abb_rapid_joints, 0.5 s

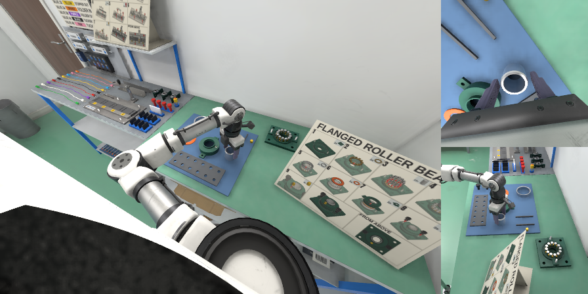R joints -82 82 86 116 -85 -97 -3, 643 178 903, 0 0 -100, -51 -86 0, 66. Torso joints 652. Base. Head 26 50. Camera 239 34 1439, 58 28 -77, 44 -90 0
MoveAbsJ [-81.8,81.9,85.8,116.3,-84.5,-97.0,-3.1], vmax, fine, tool0;
g_MoveTo 65.5;
Set_torso [651.8];
Set_base [0.0,0.0,0.0];
Set_head [25.8,49.9];

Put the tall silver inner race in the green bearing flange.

MoveAbsJ [-81.8,82.0,85.7,116.3,-84.6,-97.1,-3.1], vmax, fine, tool0;
g_MoveTo 44.5;
Set_base [-0.2,0.1,0.0];
Set_head [25.7,49.9];
